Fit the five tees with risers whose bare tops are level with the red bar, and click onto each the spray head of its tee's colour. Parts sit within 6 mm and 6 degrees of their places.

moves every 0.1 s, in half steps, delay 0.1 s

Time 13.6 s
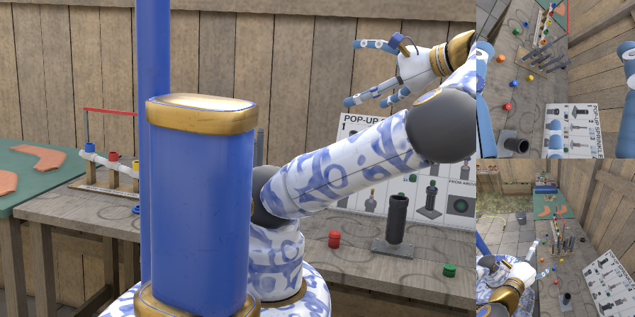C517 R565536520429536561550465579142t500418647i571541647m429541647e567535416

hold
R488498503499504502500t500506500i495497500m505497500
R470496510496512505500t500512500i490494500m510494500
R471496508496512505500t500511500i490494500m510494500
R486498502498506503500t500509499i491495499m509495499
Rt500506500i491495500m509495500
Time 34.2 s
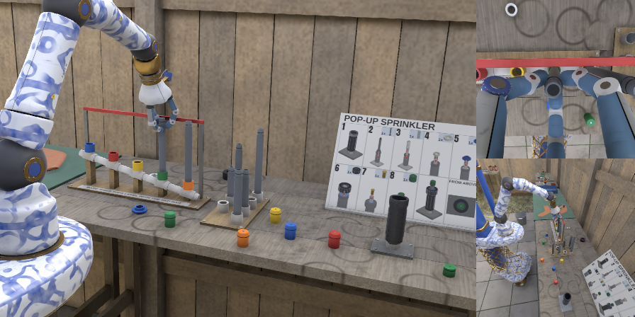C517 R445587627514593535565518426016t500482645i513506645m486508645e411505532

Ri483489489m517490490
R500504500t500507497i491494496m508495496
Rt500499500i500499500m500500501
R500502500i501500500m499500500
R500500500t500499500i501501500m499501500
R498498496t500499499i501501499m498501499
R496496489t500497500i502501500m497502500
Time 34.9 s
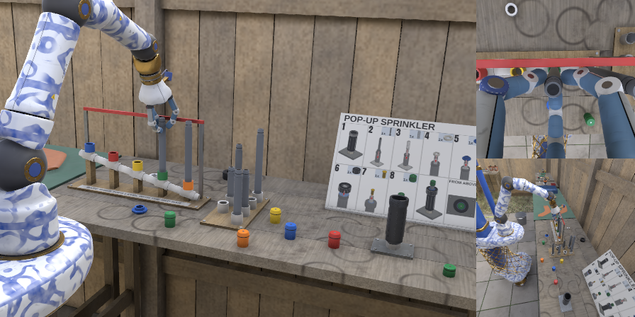C517 R445587627514593535565518426021t500479646i515507646m484509646e411505532

R493488482500502500500t500491500i510506500m491505500
R492478474500504500500t500492501i510506501m492505501
R493468457504506498500t500495501
R504458442507510498500
R535460444510514497500i501502500
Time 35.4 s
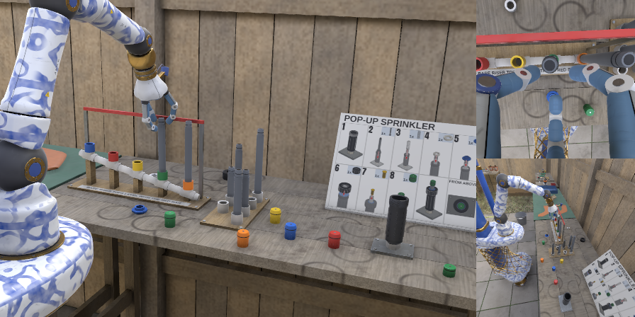C517 R444583620515592536563519425040t500471646i524513646m477514646e407501525

R567470458512518494500
R590480475512520494500
R597486489512522494500m499500500
R600496504506524495500
R600504514502524497500
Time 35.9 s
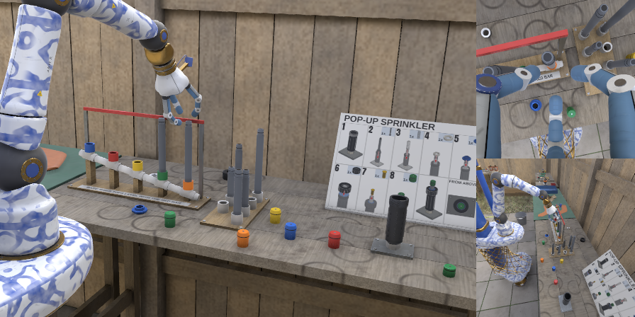C517 R465574611527586542549525416042t500471647i525515646m475514646e406499517

R596514526501524498500
R593522534501524498500
R584536542501522498500
R574548545500518497500
R558556542500514497500
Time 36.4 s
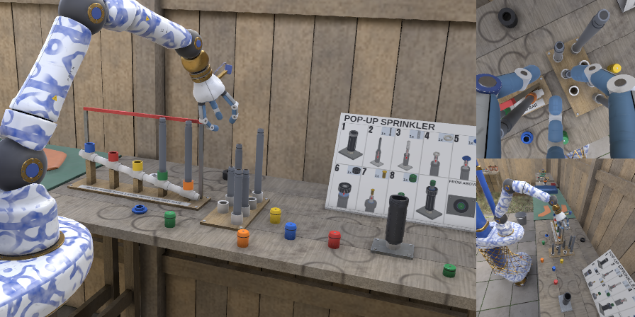C517 R491581619536586535529526408042t500471647i525515646m475514646e419507533

R540560536501510498500
R523548523502506497500
R510532513501504498500
R501514506
hold
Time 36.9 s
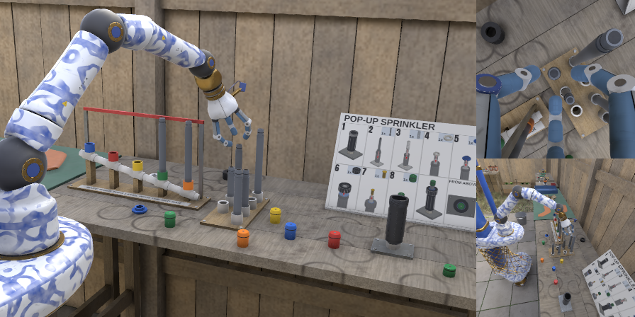C517 R499593626539586533522525406042t500471647i525515646m475514646e426517544

hold
hold
R506518505t500503500i498498500m502499500
R511536509t500505500i496497500m504498500
R510544507t500505500e517518511
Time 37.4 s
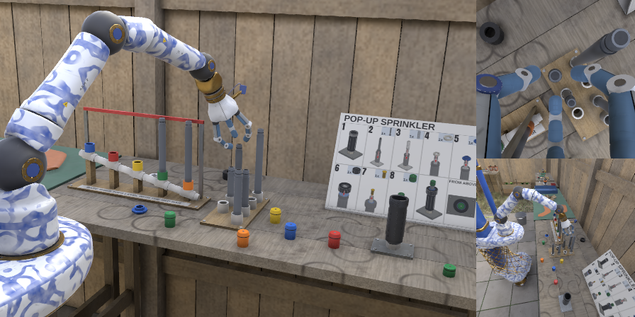C517 R500595626539586533523526406041t500471647i525514646m475514646e426518545

R506540505t500505500i496498500m504498500
R503532500t500505500i496498500m504498500
R500520500t500505500i496498500
Rt500505500i496498500m504498500
Rt500505500i496498500m504498500
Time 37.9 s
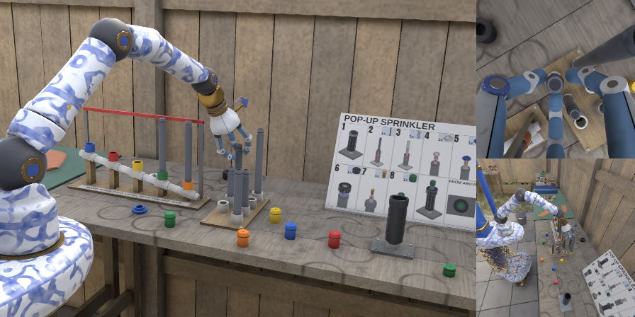C517 R501604628539586533523526406026t500480647i518511646m481511646e429522548

Rt500505500i496498500m504498500
R500500500t500501500i500499500m504498500
Rt500504498i495496497m504497498
Rt500510494i486492492m512492493
Rt500517491i479488487m519489488
R500490500499500502500t500517491i479488487m520489488
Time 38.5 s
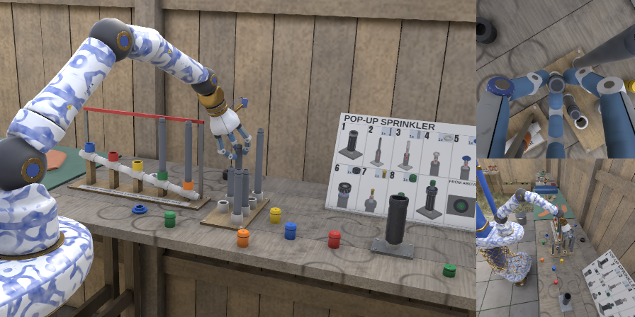C517 R501605628539586533522526406019t500484646i516509646m485509646e429522548

R502476501496500505500
R498456499495498506500m519488488
R491434498495498506500
R473424489495494506500
R450426477496490502500
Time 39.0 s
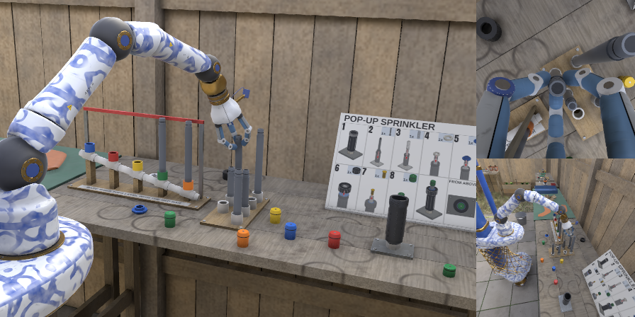C517 R500595627535589530522523405017t500485646i515509646m486508646e429521547

R435438457500486500500
R427452444500484500500
R428466437499482502500
R422476437499480502500
R413484449499478502500
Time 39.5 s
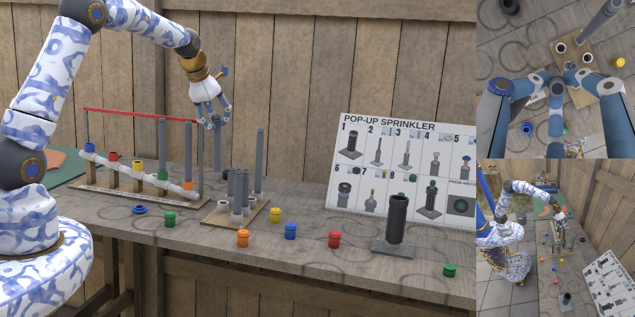C517 R483580615530589534535523409017t500485646i515509646m486508646e417506531

R406490465499478502500
R403494486498478503500
R399496503498478503500
R400496522496478502500i481486488m519490488
R402496533495480504500
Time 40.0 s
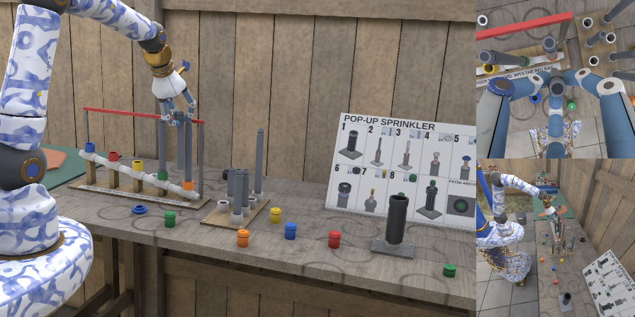C517 R457577608522589539553522418017t500485646i515509646m486508646e404498516

R405496541494482505500
R411494547492482504500
R418494551493486502500
R427494552496490502500
R444496543498492503500
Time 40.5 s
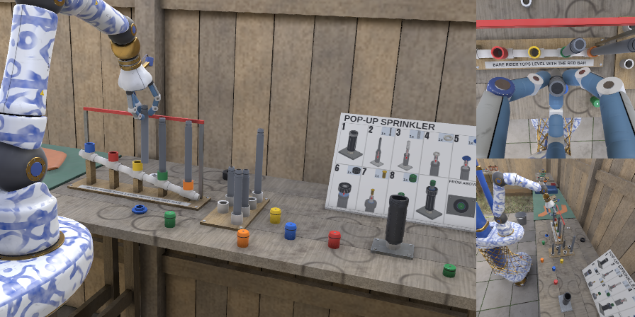C517 R431576620514592536566519427016t500485646i515509646m486509645e402499521

R466496532
R484496518502498501500
R495500506
hold
Rm517489489
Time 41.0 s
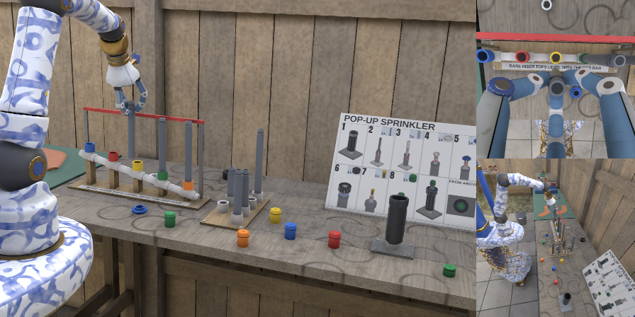C517 R422575627511593536568519429016t500485646i515509646m486509645e402501526

hold
R500498500
R500498503
R505502514501500498500e511504511
R508508526502500497500
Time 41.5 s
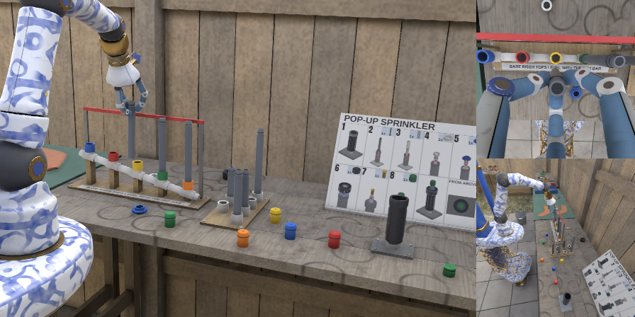C517 R422575627511593536568519429016t500485646i515509646m486509645e402501526

R508512529505500496500
R506510525505498496500
R505512514
R502516507501500498500
R500518503
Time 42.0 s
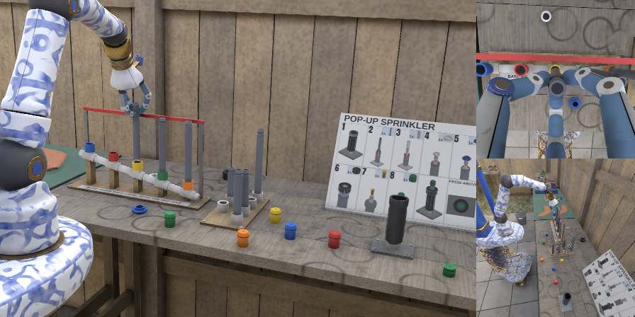C517 R424578634513591538569519430016t500485646i515509646m486509645e404503531

R500524500
R501528498
R500526500
R500524500
R500520500
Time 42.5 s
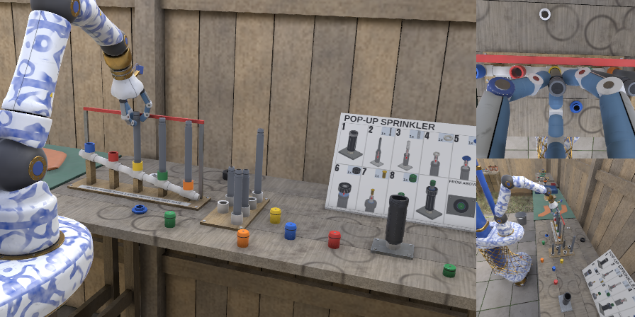C517 R424585634514591539569519430017t500485646i515509646m486509645e405504533

hold
hold
R500506500
hold
Rt501512494i484490491m513492492
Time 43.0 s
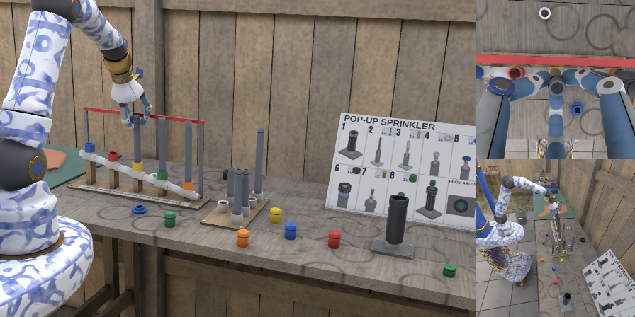C517 R424587634514591539569519430016t500485646i515508646m486508645e405504533

R500504500t500504499i494496498m505497498
R500502500t500499500i501500500m499500500
R500500500t500499500i501501500m499501500
Rt500499500i501501500m498501500
R498498496t500498500i501501500m498501500
R496494489t500493499i505503499m494503500
R491490478500502500500t500489500i509505500m491505501
R493488467502504501500i507504500
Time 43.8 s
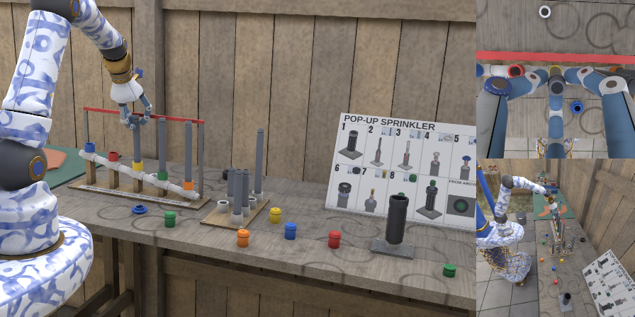C517 R424586633514591539569519430024t500480646i519510646m483510645e404503532

R505488444503506500500
R523492424503510500500
R548498421506514499500
R570506428507516498500
R584510433506518499500
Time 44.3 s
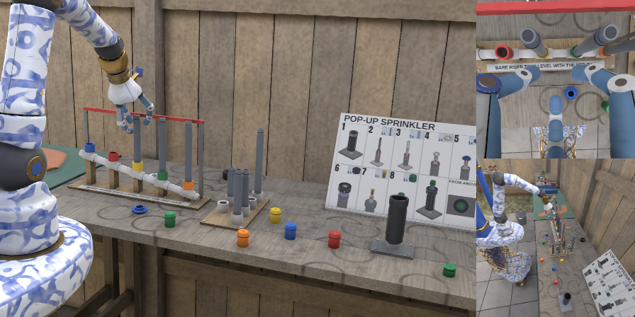C517 R429584617518589541563522426041t500471646i525514646m476514646e400498518

R590510438506520499500m499500500
R591512444503522500500
R591516447498522499500
R592516450498522499500
R593516451500524500500
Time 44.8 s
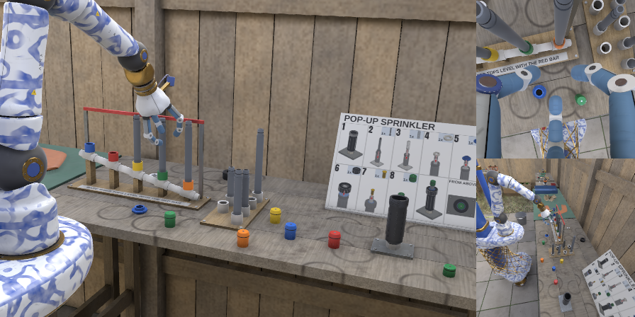C517 R451587602525588541550525417042t500471646i525514646m475514646e401497512

R596516450498522499500
R595518452500520497500
R594520454501520498500
R593520455500516500500
R589520460498512499500
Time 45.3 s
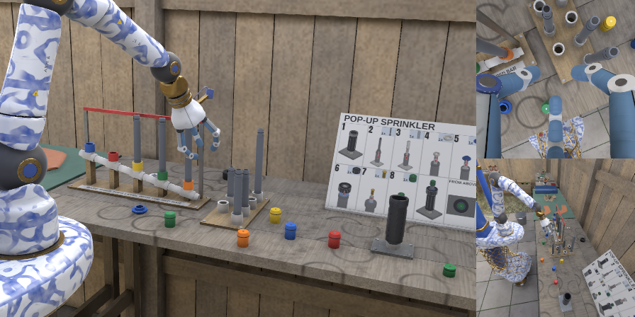C517 R480593587534588535530525408042t500471646i525514646m475515646e409498515

R580520465498510499500
R555516474501508498500
R534512486501504498500
R515504494
hold
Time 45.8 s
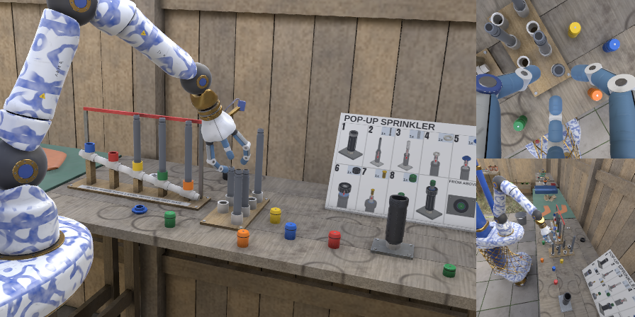C517 R498597579536588532523525406042t500471646i525514646m475515646e419502518

hold
hold
R506520505t500503500i498499500m502499500e518508503
R513540510t500505500i496498500m504498500
R513546510
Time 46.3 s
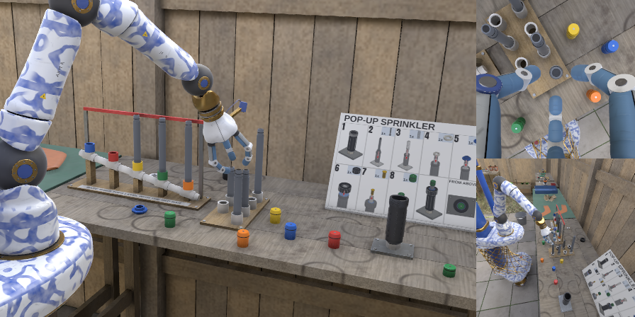C517 R500599579537587531523524406041t500472646i525514646m475514646e420502518

R506542505t500505500i496498500m504498500
R502530501t500505500i496498500m504498500
R500518500t500505500m504498500
R500508500t500505500i496498500m504498500
R500502500t500505500i496498500m504497500
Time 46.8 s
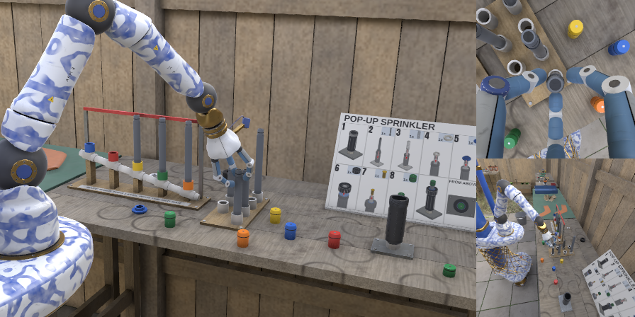C517 R502609580537588531523524406027t500480646i520511646m481511646e426506522

Rt500505500i496498500m504497500
Rt500502500i496498500m504497500
R500496500t500503498i496497498m504498498
R500484500498500503500t500510495i488493493m512493493
R499466502495500506500t500516492i481489488m519489488
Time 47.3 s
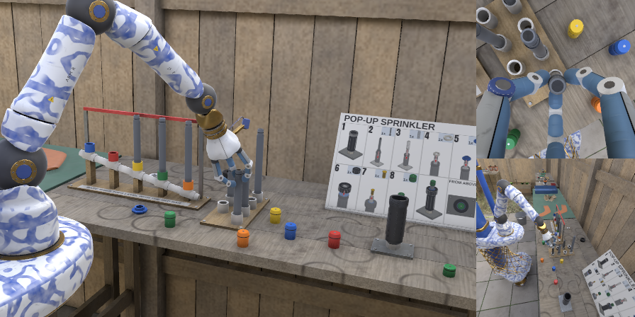C517 R502609580537587531523524406020t500484647i517510647m484509647e426506522

R495448504492500507500t500517491i480488487m520488487
R487434507492498507500i481488488
R457436520496494505500
R430446529499490502500
R413458534500488500500
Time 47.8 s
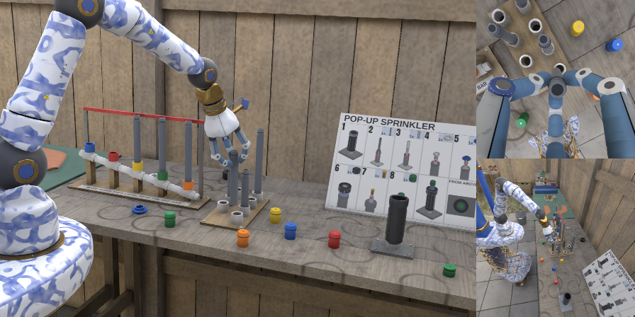C517 R497595582531591528524521405016t500486646i515510645m486508646e419503520

R409466536500488500500
R408474538499486502500
R407478539499482502500
R407480539500482500500
R407480539502482501500
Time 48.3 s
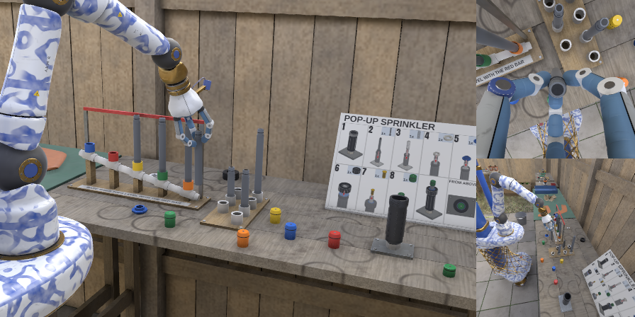C517 R474587591528591531534520408016t500486646i515510645m486508646e406498515

R405482541500480503500
R407486542499480502500
R407486542500480500500
R407484542502480501500i482487489
R409486543500482503500
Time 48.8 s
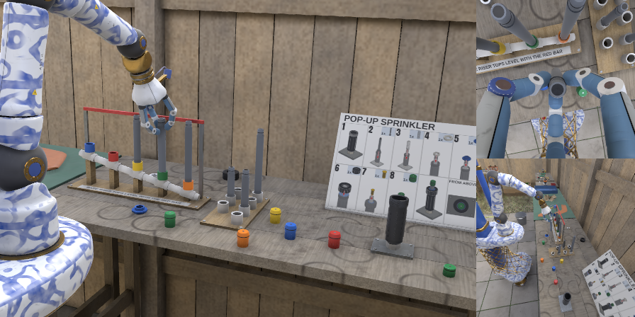C517 R445582604521591536552520417016t500486646i515510645m486508646e400497512

R410486545499482502500
R409488546500482500500
R409488549500484500500
R413486551502486501500
R416488557502488501500
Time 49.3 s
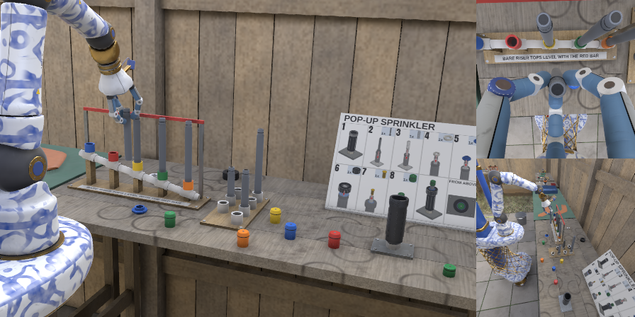C517 R421578615516591538564520426016t500486646i515509645m486508646e397497516

R431490560500490500500
R448492561500492500500e511516551
R473494548
R494496531502498501500
R499498517
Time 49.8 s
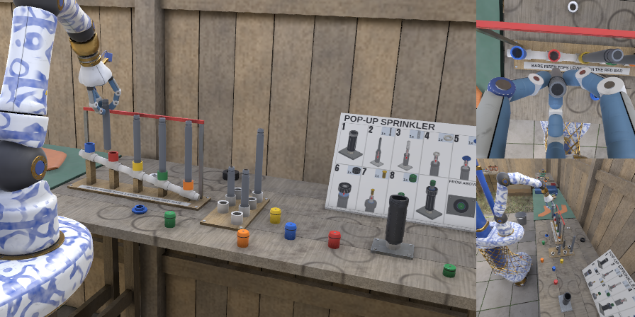C517 R402575631512591539571520432016t500486646i515509645m486508646e399501528

hold
hold
hold
hold
R505504514
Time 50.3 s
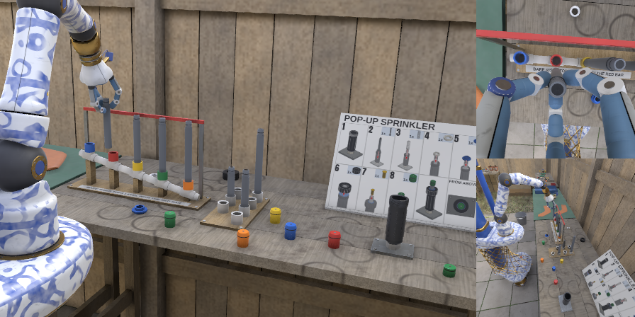C517 R402575634511591540571520433016t500486646i515509645m486508646e399502530

R509508527499500502500i482486489m519489488
R510512530
R508510526497500500500
R503512515
R502516507
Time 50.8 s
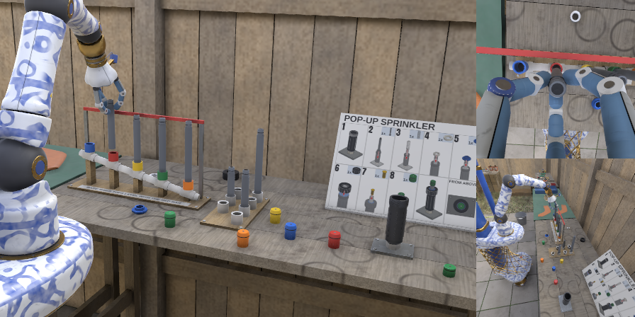C517 R404577640511592538571520433016t500486646i516509646m486509646e401505536

R502520501
R501524498
R500526500
R500526500
R500524500
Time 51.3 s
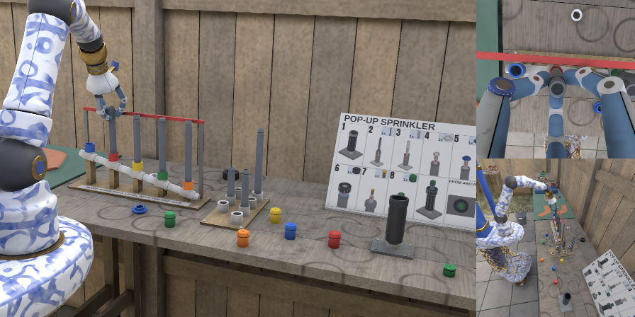C517 R404584641511592538571520433016t500486646i516509646m487509646e401506538

R500520500
hold
hold
R500506500
hold
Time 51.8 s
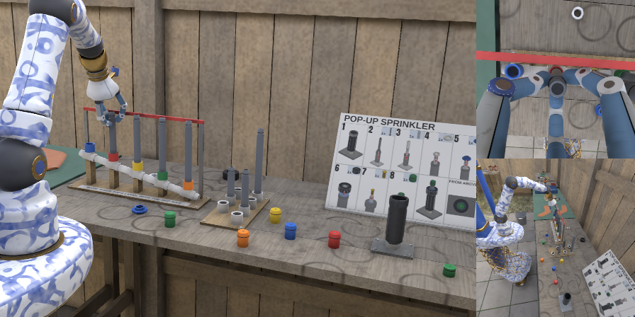C517 R404587641511592538571520433016t500485646i516508646m487508645e401506539

Rt500512494i485490492m513491492
R500504500t500504498i495497498m505497498
R500502500t500499500i501500500m499500500
R500500500t500499500i501501500m499501500
Rt500499500i501501500m498501500
R498498496t500498500i501501500m498501500
R496494489t500493500i505503500m495503500
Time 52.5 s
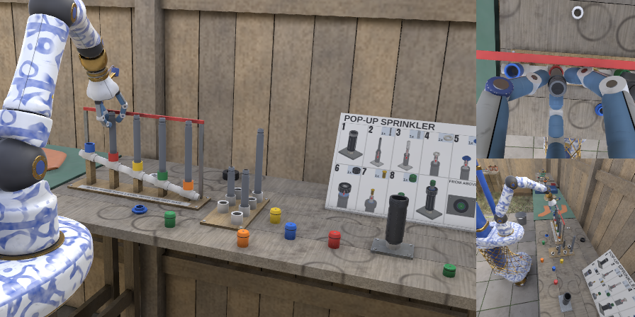C517 R404587641511592538571520433021t500483646i518510646m485510646e401506539

R493490480t500489500i508505500m491505500
R493488467501502498500i506504500m492504501
R505494444504504498500
R523502424506508499500t500498500
R551506423508510499500m498501500
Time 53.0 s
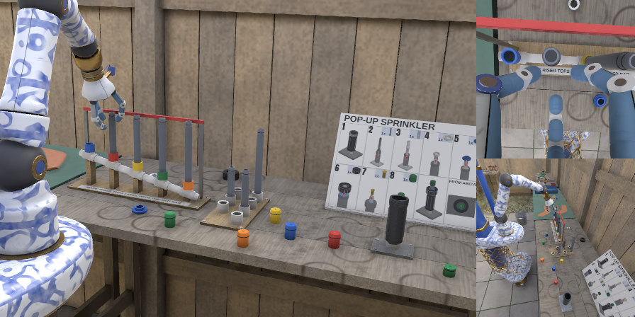C517 R404586633512591540571520432040t500472646i525514646m477514646e399502531

R574506433508512496500
R587506443507514498500m499500500
R593506451507516498500
R596506458504516498500
R598506462501518498500
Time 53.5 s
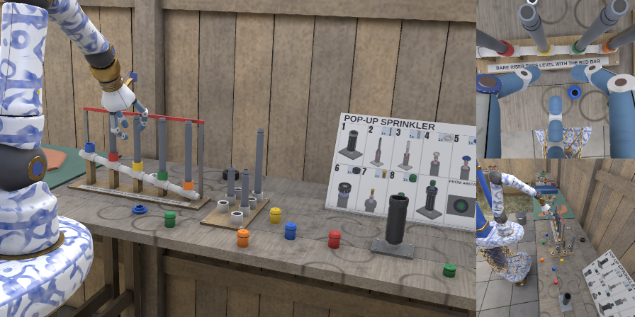C517 R427587614520587545561525425042t500471646i525514646m475514646e398497515

R601506464498518499500
R600506466498518499500
R600508468500520500500
R600512468500520500500
R600514471498518499500
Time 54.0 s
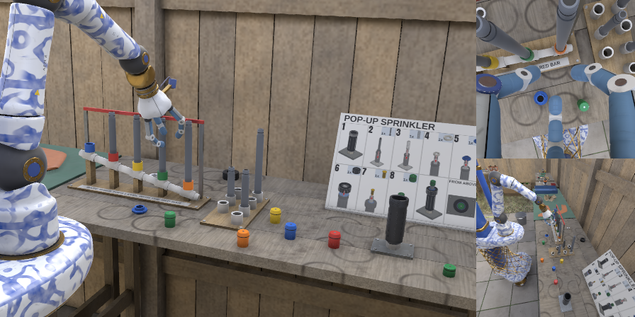C517 R452589605527587542549525416042t500471646i525514646m475514647e402497515

R602514472500516497500
R599518473501516498500
R599520473500516500500
R601522474498514499500e554520519
R598526477500512497500
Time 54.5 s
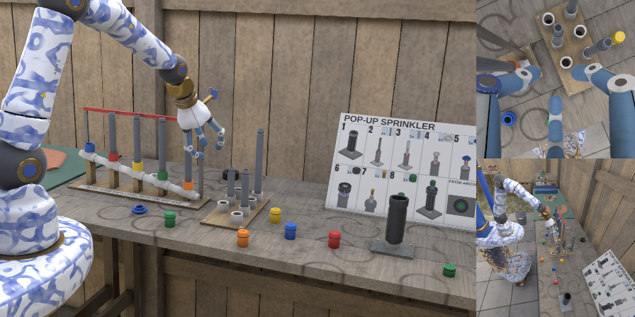C517 R483594597533587536533525409042t500471646i525514646m475514647e413501521

R590528481501510498500
R578528484501508498500
R554522489
R530516493501502498500
R512508497
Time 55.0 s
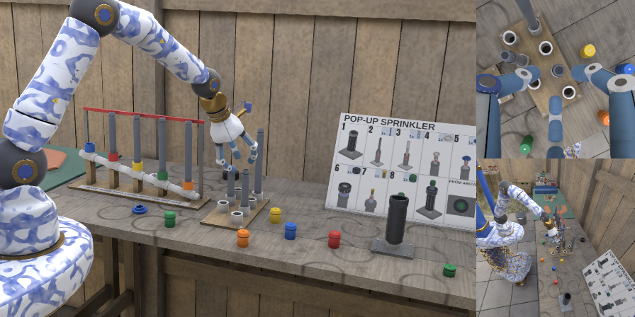C517 R504601592536587534527525407042t500471646i525514646m475514647e427507525

R503502500
hold
hold
R505518506t500504500i496498500m504498500
R510538510
R510544510t500504500m504498500
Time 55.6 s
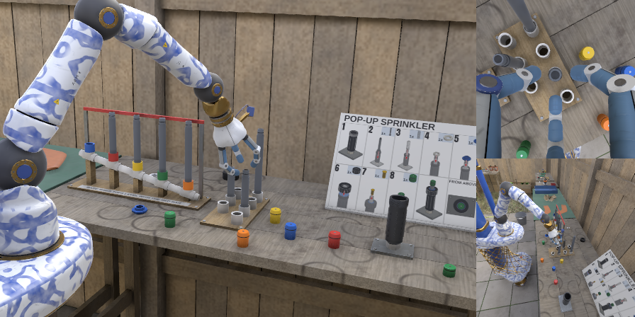C517 R506605593537587534527525407038t500473646i524514646m476514647e429509526

R505540506t500504500i496498500m504498500
R500530503500500500500t500504500i496498500m504498500
R500518500t500504500i496498500m504498500
R500508500t500504500i496498500m504497500
Rt500504500i496498500m504497500
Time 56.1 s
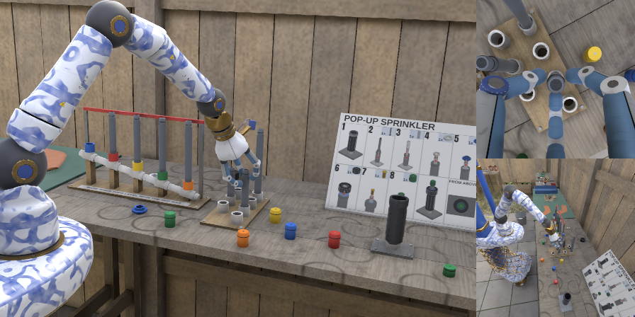C517 R507613594536587534527525407026t500479646i518511646m482511647e433512530

R500500500t500504500i496498500m504497500
Rt500502500i496498500m505498500
R500496500t500504498i495497497m506497497
R500484500498500503500t500510495i487492492m513493492
R500468500495500506500t500516492i480488487m520488487
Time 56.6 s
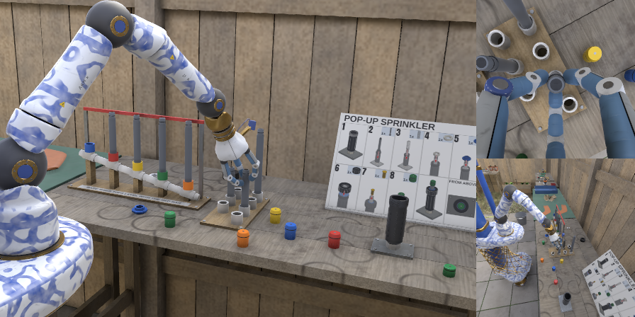C517 R507613594536587533527525407019t500482646i516509647m485508647e433513530

R496448502492500507500t500516492i480488487m520488487
R485436506492498507500
R456440511496496505500
R428446518499494502500
R412456523500492500500
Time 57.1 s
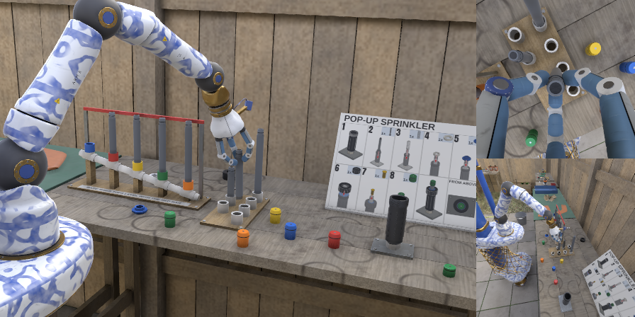C517 R500599596531590530528522406016t500484646i515509645m487507646e427509528

R408466525500490500500
R405474525499488502500
R404476527499488502500
R404478527499486502500
R404480527500486500500
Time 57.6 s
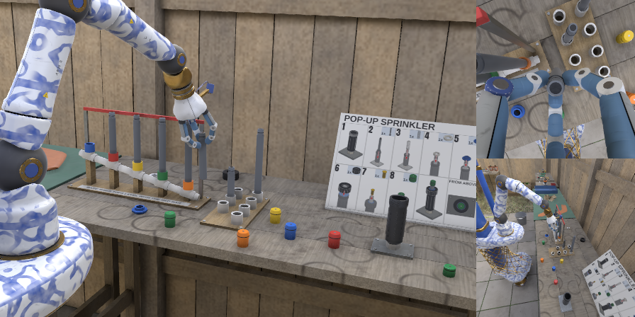C517 R473590603528590533537521410016t500484646i515509645m487507646e413502523

R404480527500486500500
R404482527499484502500
R404484527499484502500
R404482527502484501500
R405482528502484501500
